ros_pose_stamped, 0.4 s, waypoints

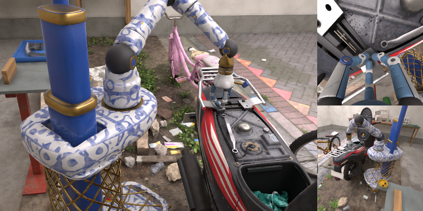R 429 -227 53, 0 0 -100, -96 27 0, 8, tips 0 -11 146, 9 8 146, -13 4 146. Base. Camera -671 -775 705, 68 55 -49, 64 -76 3
pose: {position: {x: 0.4290, y: -0.2272, z: 0.0527}, orientation: {x: 0.604, y: -0.797, z: 0.001, w: 0.000}}
gripper: {position: 0.0081}
thumb: {thumb_x: 0.0000, thumb_y: -0.0107, thumb_z: 0.1460}
index: {index_x: 0.0090, index_y: 0.0080, index_z: 0.1459}
middle: {middle_x: -0.0128, middle_y: 0.0038, middle_z: 0.1459}
base: {forward: 0.0000, left: 0.0000, turn_left: 0.000}

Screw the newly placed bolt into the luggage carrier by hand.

pose: {position: {x: 0.4282, y: -0.2268, z: 0.0532}, orientation: {x: 0.606, y: -0.795, z: 0.000, w: 0.000}}
gripper: {position: 0.0121}
thumb: {thumb_x: 0.0000, thumb_y: -0.0131, thumb_z: 0.1458}
index: {index_x: 0.0113, index_y: 0.0092, index_z: 0.1457}
middle: {middle_x: -0.0142, middle_y: 0.0046, middle_z: 0.1461}
base: {forward: 0.0001, left: -0.0001, turn_left: 0.000}
